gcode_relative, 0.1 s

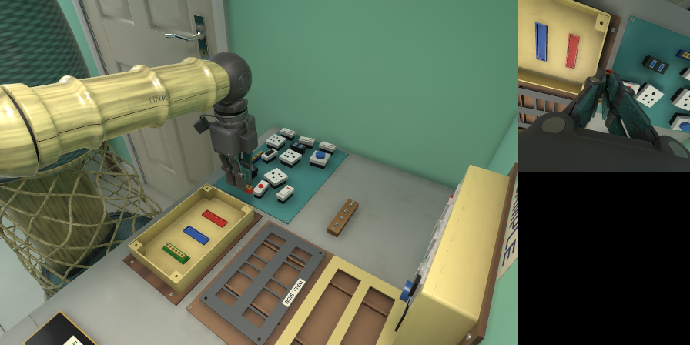R 671 -21 870, 1 0 -100, 26 97 0, 7. Camera 924 -485 1321, -31 70 -64, 93 37 -4

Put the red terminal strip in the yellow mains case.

G91 G1 X-12.4 Y-17.1 Z-1.4 A0.0 B0.0 C0.0 S0.3
